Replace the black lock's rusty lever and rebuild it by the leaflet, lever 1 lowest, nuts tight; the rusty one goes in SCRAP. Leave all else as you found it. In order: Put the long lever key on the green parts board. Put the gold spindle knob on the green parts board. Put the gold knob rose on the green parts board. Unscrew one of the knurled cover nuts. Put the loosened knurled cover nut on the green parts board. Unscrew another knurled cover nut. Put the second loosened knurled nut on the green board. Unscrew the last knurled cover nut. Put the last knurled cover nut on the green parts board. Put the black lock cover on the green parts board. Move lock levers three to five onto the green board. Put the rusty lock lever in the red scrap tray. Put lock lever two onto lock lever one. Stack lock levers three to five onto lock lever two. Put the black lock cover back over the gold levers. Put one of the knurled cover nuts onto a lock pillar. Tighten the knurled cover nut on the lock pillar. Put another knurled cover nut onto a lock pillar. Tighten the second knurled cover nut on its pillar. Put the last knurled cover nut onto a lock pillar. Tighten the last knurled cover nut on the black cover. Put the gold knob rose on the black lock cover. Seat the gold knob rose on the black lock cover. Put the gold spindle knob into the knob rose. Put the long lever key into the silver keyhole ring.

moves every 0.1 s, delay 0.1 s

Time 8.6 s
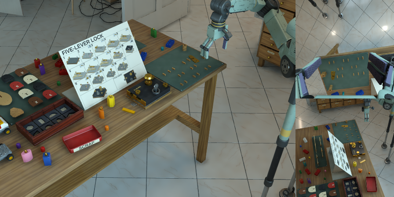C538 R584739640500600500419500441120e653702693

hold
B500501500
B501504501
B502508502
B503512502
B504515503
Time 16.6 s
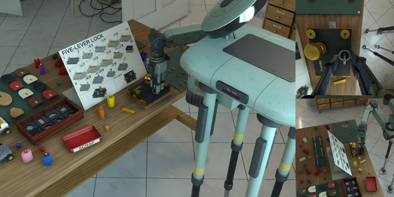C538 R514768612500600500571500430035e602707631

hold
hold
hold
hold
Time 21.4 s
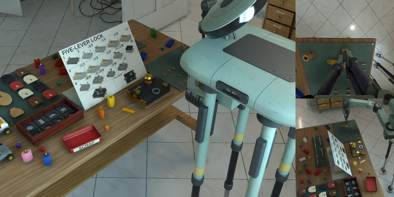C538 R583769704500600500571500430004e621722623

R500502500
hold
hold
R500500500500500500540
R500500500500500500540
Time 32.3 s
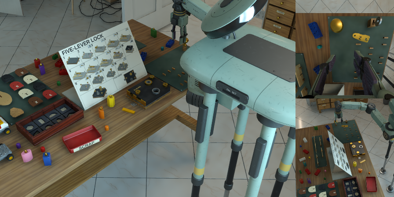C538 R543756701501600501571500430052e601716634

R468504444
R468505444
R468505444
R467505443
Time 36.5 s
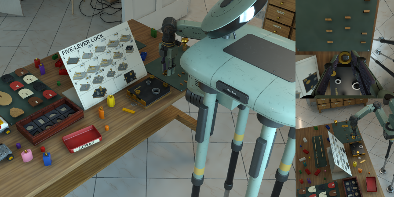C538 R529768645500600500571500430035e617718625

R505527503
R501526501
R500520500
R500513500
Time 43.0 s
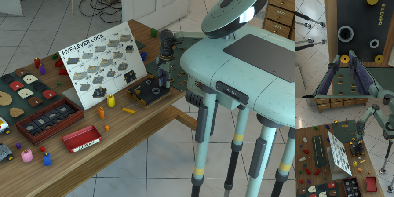C538 R525773623500600500422500562022e614726628

R499500500500447500500e501495499
R499500500500445500500e500498500
R499500500500446500500e500501501
R499500500500445500500e500498500
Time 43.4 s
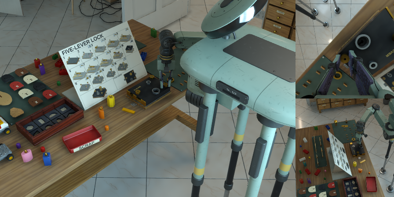C538 R525773624500600500400500490022e615725628

R499500500500446500500
R499500500500447500500e500498500
R499500500500446500500e500499500
R499500500500450500500
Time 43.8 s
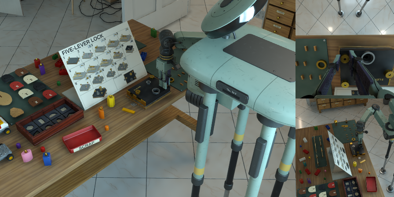C538 R525773624500600500435500424022e614725628

R499500500500466500500
hold
hold
R499500499500500500500
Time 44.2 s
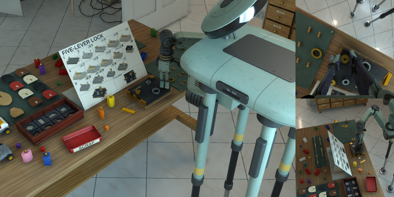C538 R525773624500600500470500405022e614728629

R499500499500500500510
R499500499500501500508
R500500500500506500500
R501500500500525500500
R501500500500545500500
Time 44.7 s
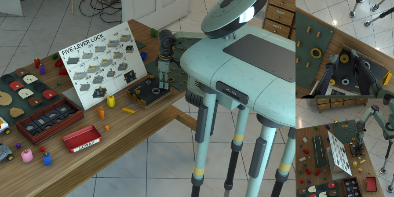C538 R525772624500600500467500406031e614727629

R500500500500557500500e504473491
R500500500500559500500
R500500500500558500500
R500500500500557501500
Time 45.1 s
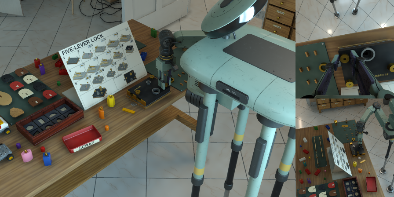C538 R525773624500600500413500451031e615718626

R500500500500558501500
R500500500500558500500e499484494
R500499500500558500500e500490496
R500500500500558500500e500498499
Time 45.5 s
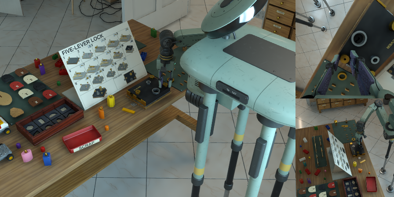C538 R525773624500600500405500531031e616709623

R500500500500557500500e501498499
R500500500500557500500e500500500
R500500500500558500500e500500500
R500500500500558500500e501505502
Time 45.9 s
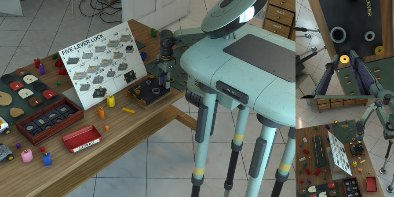C538 R525773624500600500459500591031e615708622

R500500500500558500500e500498499
R500500500500558500500e500501500
R500500500500558500500e500496498
R500500500500559500500e500501501
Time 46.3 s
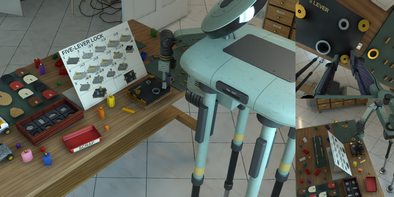C538 R525773624500600500549500587031e616708622

R500500500500558500500e500500500
R500500500500557500500e500503501
R500500500500559500500e500498499
R500500500500559500500e500500500
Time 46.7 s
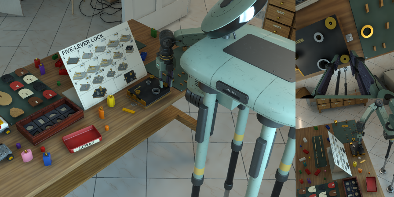C538 R525773624500600500594500533031e616709622

R500500500500557500500e499497499
R500500500500557500500e500500500
R500500500500558500500e498493497
R500500500500554500500
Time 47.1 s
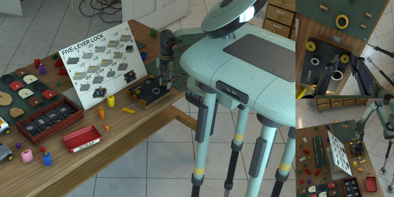C538 R525772624500600500587500451031e616708622

R500500500500535500500
hold
R500500500500502500500
hold
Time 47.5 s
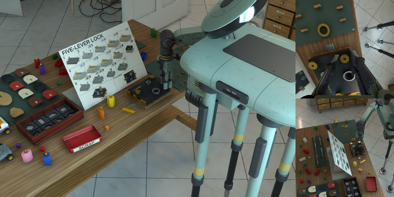C538 R525773624500600500552500414031e615703620

R500500500500500500483
R500500500500499500500
R500500500500494500500
R500500500500475500500
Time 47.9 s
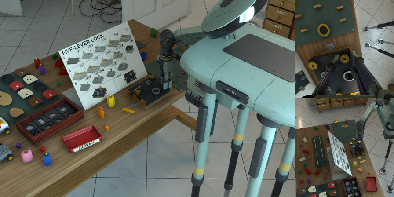C538 R525773624500600500553500415025e615703620

R500500500500455500500
R500500499500444500500e501528512
R500500499500442500500
R500500499500442500500
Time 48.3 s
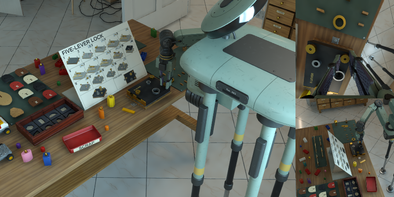C538 R525773624500600500592500462023e616710623

R500500500500441500500
R500500500500441500500e498528510
R500500500500442500500
R500500500500442500500e497514505
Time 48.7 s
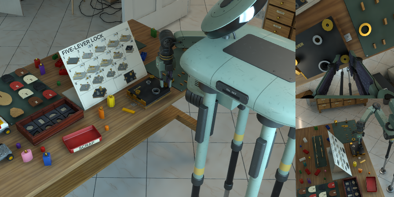C538 R525772624500600500590500544023e615721627

R500500500500443500500e499503501
R500500500500442500500e499503501
R500500500500443500500e500500500
R500500500500442500500
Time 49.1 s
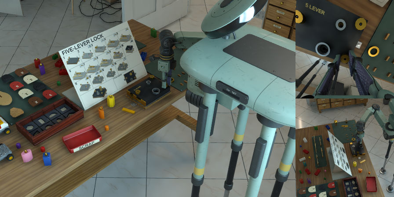C538 R525772623500600500520500598023e614725628

R500500501500441500500e501497499
R500500501500442500500e499499500
R500500501500443500500e501493498
R500500501500442500500e500500500
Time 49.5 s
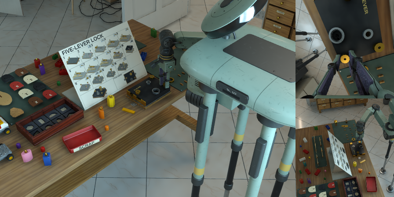C538 R525772623500600500449500586023e615725628

R499500501500441500500e500498500
R499500500500443500500e499500501
R499500500500442500500e499503502
R499500500500442500500e500498500
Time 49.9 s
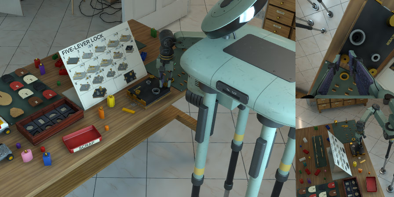C538 R525772624500600500402500520023e615725628

R499500500500441500500e501499500
R499500500500442500500e500495499
R499500500500442500500
R499500500500443500500
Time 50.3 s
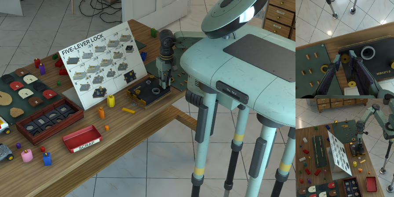C538 R525772624500600500419500441023e615725628

R499500500500445500500e496518506
R499500499500465500500
R499500499500486500500
hold
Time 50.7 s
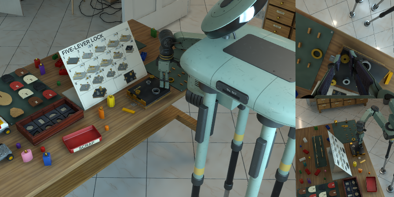C538 R525772624500600500469500405023e613731630

hold
R499500499500501500510
R499500499500506500508
R500500500500525500500
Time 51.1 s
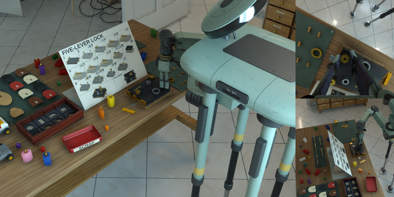C538 R525772624500600500469500405027e613731630

R501500500500545500500
R501500500500556500500
R500500500500558500500
R500500500500558500500
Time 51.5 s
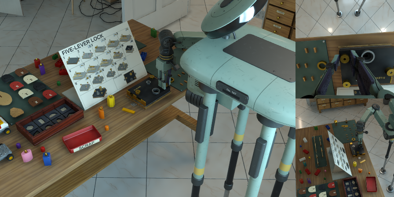C538 R525772624500600500419500442031e614725628

R500500500500559501500e503473489
R500500500500557501500
R500499500500558500500
R500500500500557500500
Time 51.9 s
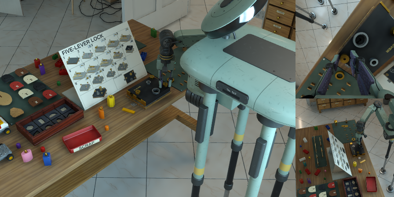C538 R525772624500600500402500520031e616714625

R500500500500559500500e500488495
R500500500500558501500e501498498
R500500500500559501500e500505501
R500500500500558500500e500499499
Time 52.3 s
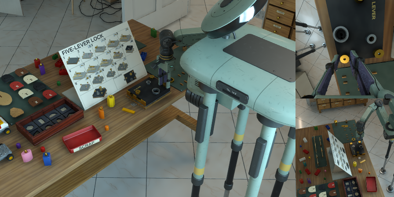C538 R525772624500600500450500587031e616708622

R500500500500558500500e499500500
R500499500500557500500e500497499
R500500500500558500500e500500500
R500500500500559500500e500502501
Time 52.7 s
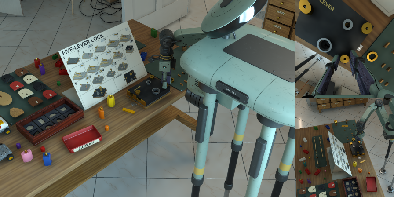C538 R525772624500600500531500595031e616708622

R500500500500558500500e500501501
R500500500500558500500e500501501
R500500500500557500500e500499499
R500500500500558500500e500504501
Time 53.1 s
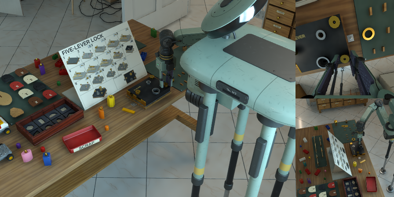C538 R525772624500600500591500542031e616708622

R500500500500559500500e500498499
R500500500500557500500e500501501
R500500500500558500500e500495498
R500500500500558500500e500501501
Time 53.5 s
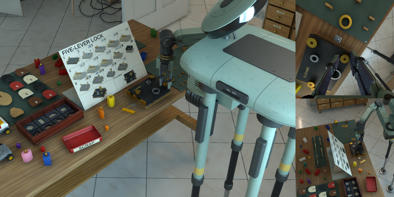C538 R525772624500600500592500461031e616708622

R500500500500554500500e500497499
R500500500500536500500
R500500500
R500500500500503500500
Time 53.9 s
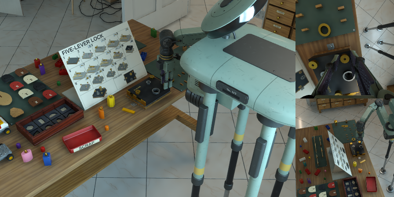C538 R525772624500600500552500415031e615706621

hold
hold
R500500500500498500483
R500500500500494500500
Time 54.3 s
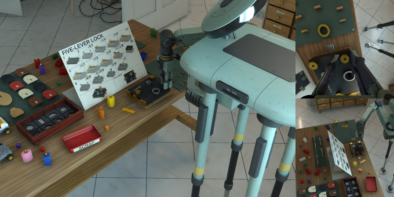C538 R525772624500600500552500414031e616706621

R500500500500475500500
R500500499500455500500
R500500499500444500500e500528511
R500500499500441500500
